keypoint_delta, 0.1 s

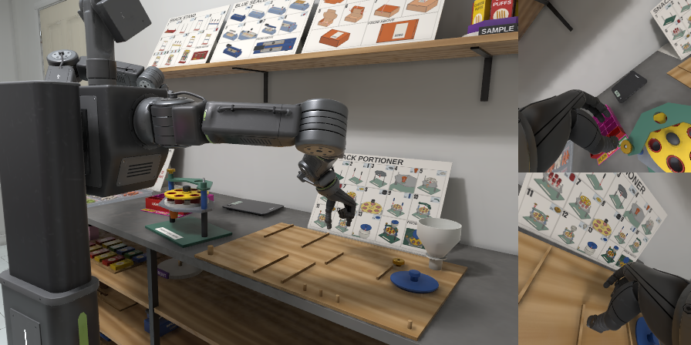R 231 320 1046, -1 100 0, 91 1 42, 35, tips 12 7 104, 12 72 106, 6 36 62, -8 34 55, -18 33 50. L -284 88 1315, 0 100 0, -52 0 -86, 32, tips 12 -17 105, 20 -62 106, 5 -61 105, -8 -34 55, -18 -33 50. Base. Camera 420, 0 16 99, 100 -1 0

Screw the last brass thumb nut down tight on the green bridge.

R558516468495501509510500492t499500500i500500500m500500500r500500500l500500499 L500500500502500504497500497t500500500m500500500r500500500l500500500 B500500500
